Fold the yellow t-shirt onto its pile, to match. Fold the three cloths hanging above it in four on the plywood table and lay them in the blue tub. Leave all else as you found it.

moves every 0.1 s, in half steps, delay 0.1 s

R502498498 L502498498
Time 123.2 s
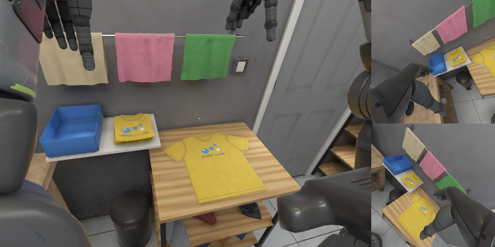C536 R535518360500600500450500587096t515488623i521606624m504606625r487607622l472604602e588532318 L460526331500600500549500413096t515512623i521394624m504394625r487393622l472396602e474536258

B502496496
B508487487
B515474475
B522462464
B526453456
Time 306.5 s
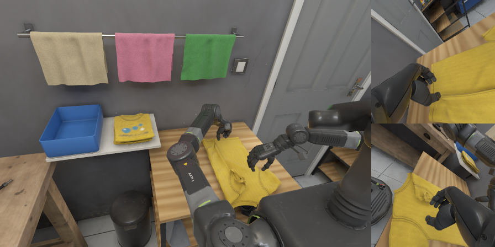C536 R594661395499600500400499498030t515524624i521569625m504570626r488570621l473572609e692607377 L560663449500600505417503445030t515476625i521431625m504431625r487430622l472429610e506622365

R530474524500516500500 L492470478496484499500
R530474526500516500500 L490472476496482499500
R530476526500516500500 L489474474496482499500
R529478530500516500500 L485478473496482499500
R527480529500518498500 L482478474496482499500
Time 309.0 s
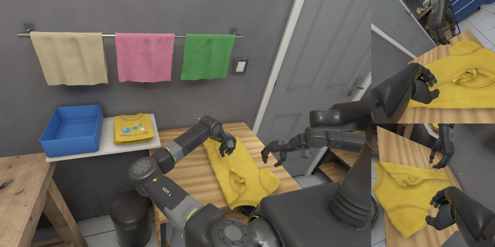C536 R610662402500600500416500554030t515524624i521569625m504570626r488570621l473572609e704606364 L558659409504600503414505449015t515468624i521438625m504438625r487437622l472435610e477628347

R504516487502518500500 L503516448500518498500
R503516484502520500500 L505516448501516496500e482510478
R503516484500520500500 L503518448501516496500
R503518484500518500500 L503522448501516496500
R502518486500518500500 L503524452501516496500
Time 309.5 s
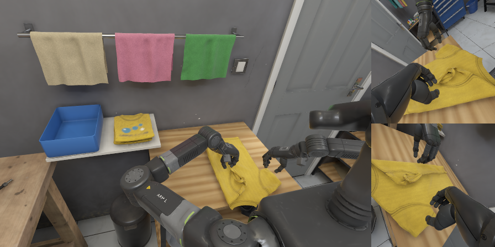C536 R611667399500600500426499568030t515524624i521569625m504570626r488570621l473572609e705609363 L559664396507600503407508463016t515468624i521437625m504437625r487437622l472435610e472631341

R502522488500518500500 L504528454501514496500
R502530488500516500500 L504534458501512496500
R502538490500512500500 L504540468500508498500
R501544492500508500500 L502544480
R499540496 L500538490
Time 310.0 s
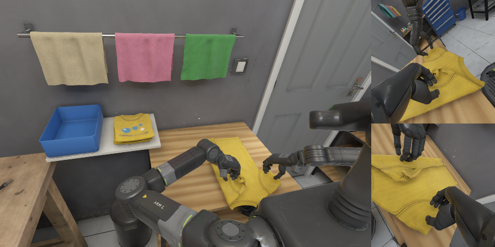C536 R612674397499600500435499576030t515524624i521569625m504570626r488570621l473572609e705611363 L560673387510599503405510472016t515468624i521437625m504437625r487437622l472435610e470636336

R498530498500502498500 L499526496
R498514498 L498512498
hold
L500498498
R500498498 L500498498
hold
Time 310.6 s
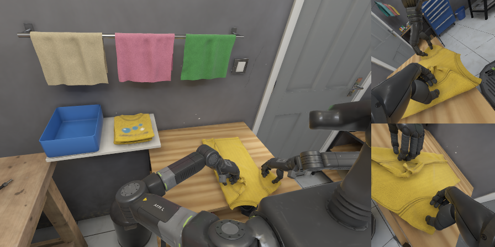C536 R612680396500600500436500577030t515524624i521569625m504570626r488570621l473572609e703614365 L560678386510599503405510471016t515468624i521437625m504437625r487437622l472435610e470639335

hold
hold
R500498500 L500498500
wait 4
R500500498
R500502498
R498504498
R498504498
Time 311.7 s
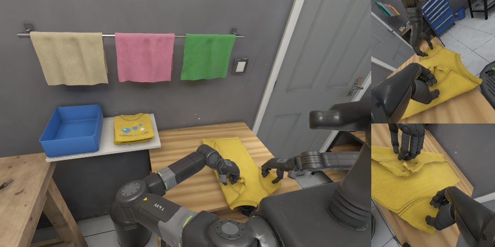C536 R612680397500600500436500577030t515524624i521569625m504570626r488570621l473572609e704614364 L561678387510599503405510471016t515468624i521437625m504437625r487437622l472435610e470639335

hold
hold
Rm501500500
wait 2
Rt500501501
Ri500501501r500499500l500498500
Rt500505499i500499500m500498499r500495500l500494500
Rt501507499i500497500m500497500r500494500l500494500
Rt500505499l500495500
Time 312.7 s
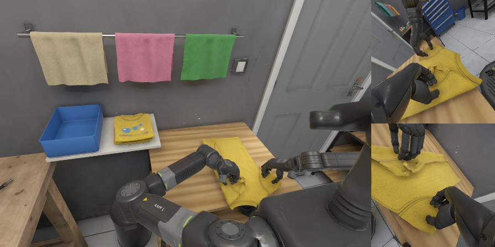C536 R612681396500600500436500577026t515527624i521568625m505568625r488566621l473567609e703614365 L561678387510599503405510471016t515468624i521437625m504437625r487437622l472435610e470639335

Rt500501500i500499500
Rr500498500l500498500
hold
Rt500499500 L498502500500500498500
Rl500499500 L498508498
L498510498500500498500
L498510498500500498500
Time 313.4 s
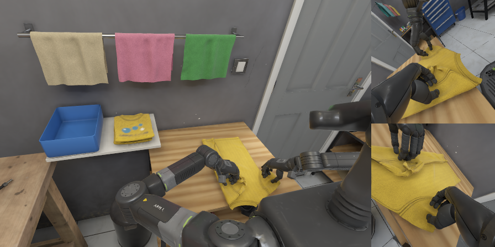C536 R612681396500600500436500577023t515529624i521567625m505567625r488562621l473564609e703614365 L560679387510599503405511471016t515468624i521437625m504437625r487437622l472435610e470640334

Rt500499501
hold
Lt500499500r500504500l500504500
Rm500499500r500499500 Lt500495499i500502500m500502500r500505500l500505500
Rl500499500 Lt500494498i500503499m500502499
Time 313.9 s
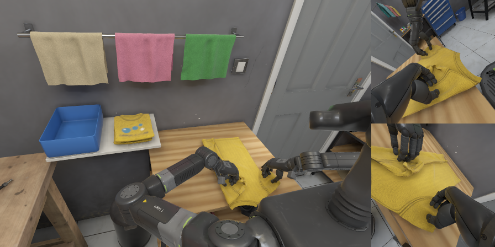C536 R612680396500600500436500577023t515529624i521567625m505567625r488562621l473564609e703614365 L560680387511599503405512471015t515468624i521437625m504437625r487438622l472436610e470640334

Ri500499500
Rr500499500 Lt500498500i500501500m500501500r500502500l501501500
Rt500499500
hold
Lt500501501l500501500
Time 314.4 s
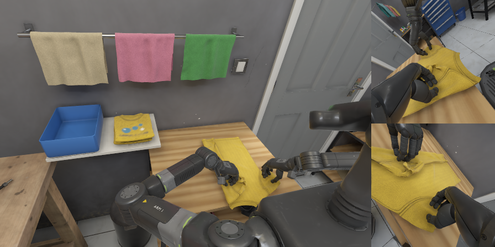C536 R612681396500600500436500577022t515529624i521566625m505566625r488561621l473563609e703614365 L560680386511599503405512471008t515462623i521440625m504439625r487443622l473442610e470640334

Lr500501500l500502500
Lt500502501
Lm500501500r500501500
Lt500503500
L498502500r500501500
L494500499t500503501
L489500496
L487500496
L484502497500502498500
L484502497
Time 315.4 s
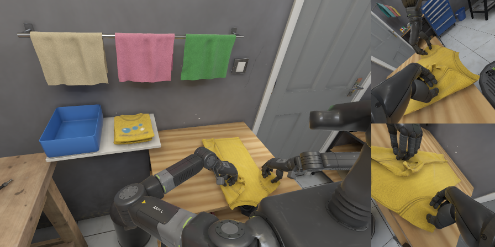C536 R612681396500600500436500577022t515529624i521566625m505566625r488561621l473563609e703614365 L559680386511599503405512472008t515463623i521440625m504440625r487445622l473442610e469640332

L482502497500500500500
L485502495
L483502495
L482502497
L486504498
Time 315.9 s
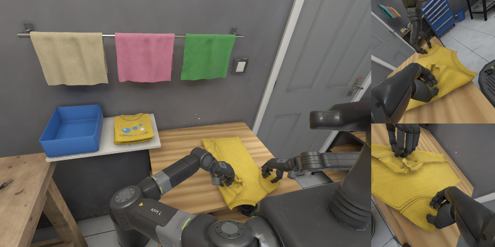C536 R612681396500600500436500577022t515529624i521566625m505566625r488561621l473563609e703614365 L555680386512599503405512472007t515462623i521440625m504440625r487445622l473442610e467640330

L490504498500500500500
L492502499
hold
hold
hold
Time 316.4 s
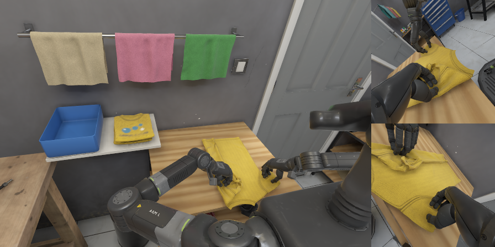C536 R612681396500600500436500577022t515529624i521566625m505566625r488561621l473563609e703614365 L553680385512599504405513472006t516461623i521440625m504440625r487445622l473442610e466640329

L500502498501500496500t499508502i500497501m500497501r500497501l499498500
L506500499502500488500t499523504i500483503m500483503r499483503l497483502
L510498500504500487500t499539503i500464502m500469503r499460502l498464498
L508502501501500496500t500544500i500462498m500466500r500458499l500465496
R500504500 L504506501497500506500t501544496r501470497l502474492
L502512500497500508500t502541491i500490497m500484497r501487497l502488495
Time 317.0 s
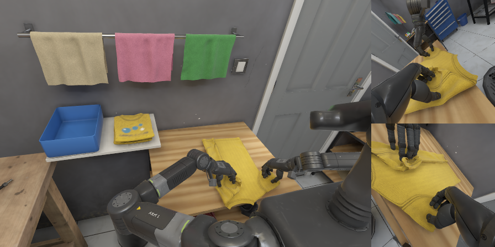C536 R612681396500600500436500577022t515529624i521566625m505566625r488561621l473563609e703614365 L556678386518598506406519473057t514481628i521406628m504412628r486409625l470410609e466641328

L500514500497500506500t503537489r501495498l501493496
L500512500497498506500t503531489
R500502500 L502508500497498504500t502520491
L506502501500500502500t500501500r500499500l500501501
L508498501500500502500t499486506
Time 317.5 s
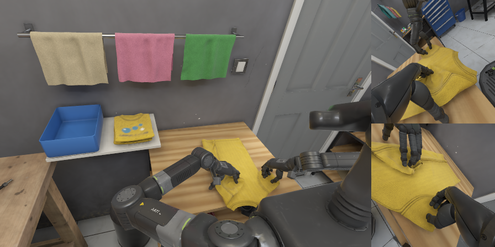C536 R611681396500600500436500577022t516529624i521566625m505565625r488561621l473563609e703614365 L557680386512599503405512472096t517529615i521400626m504396625r488396621l472397603e468640332

L508498501500500502500t499483507l500501500
L506500501500500502500t499488505l500499499
L506502501500500502500
L506502501500500502500t499496501
L508502501500500502500t499496501
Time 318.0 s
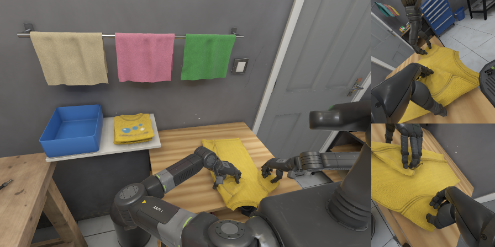C536 R611681396500600500436500577022t516529624i521566625m505565625r488561621l473563609e703614365 L559680387510599503405510472096t516513623i521400626m504396625r488395621l472400605e470640333

L508500501500500502500t499496501
L508500501t500496501
L506500501500500502500t500496501
L506500501
L506500501t500497501
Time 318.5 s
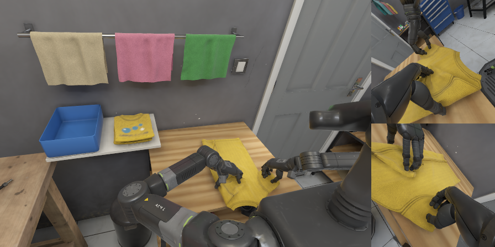C536 R611681396500600500436500577022t516529624i521566625m505565625r488561621l473563609e703614365 L561681387508600502404508472096t515511623i521400626m504396625r488395621l473400605e471640336

L506500501500500500500
L506500501
L508500501t501498500
L508500501500500502500t501498500
L506502501t501497500
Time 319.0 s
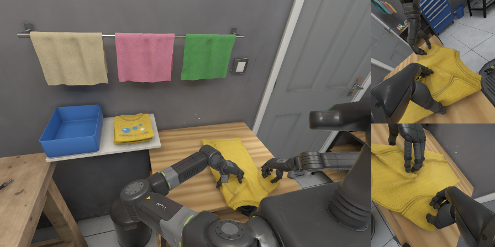C536 R611681396500600500436500577022t516529624i521566625m505565625r488561621l473563609e703614365 L563681388507600502404507472096t515509623i521400626m504396625r488395621l473400605e473640338

L506500501
L506500501i500495498
L508500501
L508500501t500498500i500494498m500499500
L506500501500500502500
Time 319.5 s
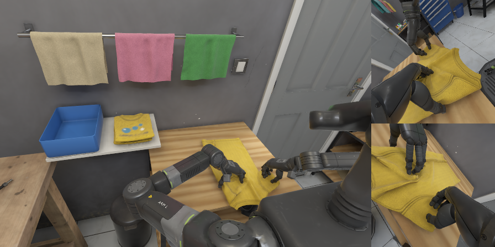C536 R611681396500600500436500577022t516529624i521566625m505565625r488561621l473563609e703614365 L564681388506600502404506472095t516508623i521399626m504396625r488395621l472400604e475641339

L504500501
L504500501i500498499
Lt500501501i501500500
Lt500502500
L498502498i500498499
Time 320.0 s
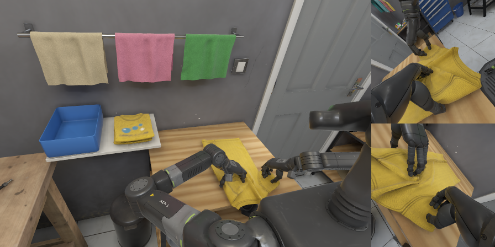C536 R612681396500600500436500577022t516529624i521566625m505565625r488561621l473563609e703614365 L565681389505600501404505472095t516507624i521398625m504396625r488395621l472400604e475641340

hold
Lt500499500i500497499
Lt500498500
Li500496498
hold
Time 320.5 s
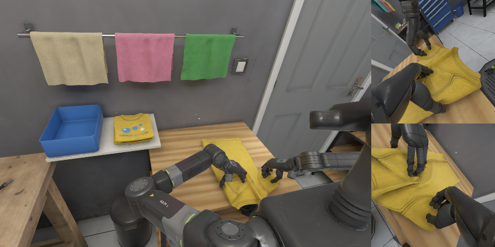C536 R612681396500600500436500577022t516529624i521566625m505565625r488561621l473563609e703614365 L565681388505600501404505472096t515507623i521397625m504396625r488395621l472399604e475641340

L500502500t500498501i500497499
Lr500501500l499500500
L500494500t500488502i500504500m500506500r500507500l500506503
L498486500t499485501i500512501m500512500r500512500l500511505
L498470500500498500500i500513500m500512500r500512500l500511504
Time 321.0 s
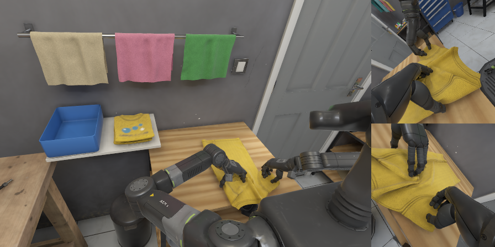C536 R612681396500600500436500577022t516529624i521566625m505565625r488561621l473563609e703614365 L565681389505600501404505472093t516504624i521396625m504396625r488397621l472402606e475640340

L496456499500496502500t500493499i500511500m500512500r500512500l500504502
L492448501499492504500i500504500m500505500r500505500l500503500
L487448504499490504500i500506500m500505500r500505500
L482450509500488502500t500498500i500501500m500500501r500505500l500503500
L480456511500486502500t500488499i500505500m500503500
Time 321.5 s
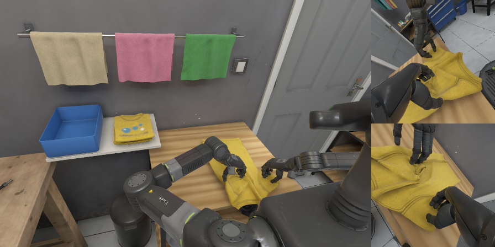C536 R612681396500600500436500577022t516529624i521566625m505565625r488561621l473563609e703614365 L564670389503600501406503467064t515491624i521412625m504411625r488412621l472413609e474635342

L475458516500484502500t499500500i500502500m500503500r500501500l501500500
L470462519500482502500t500495500i500504500r499504500l500504500
L465466522500480502500t500507501i501500500r499499500l500499500
L464470522498478502500i500499500m500501500r500499500
L463472524500478502500t500505500i500499500
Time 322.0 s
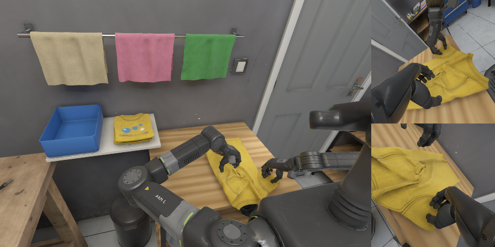C536 R612681396500600500436500577022t516529624i521566625m505565625r488561621l473563609e703614365 L557660394501600501412501453055t515486624i521417625m504415625r487418621l472416609e471629342

L463476524500478502500
L466480520500480500500
L472486517500484500500
L484492509500490500500
L493496503
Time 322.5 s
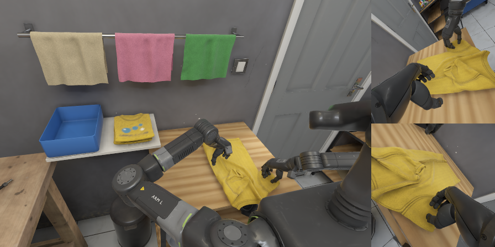C536 R611681396500600500436500577022t516529624i521566625m505565625r488561621l473563609e703614365 L547654400500600500422500437060t515491624i521416625m504416625r488416621l472413609e468626339

L498498500
hold
hold
R502502498
R506502499
R510500502
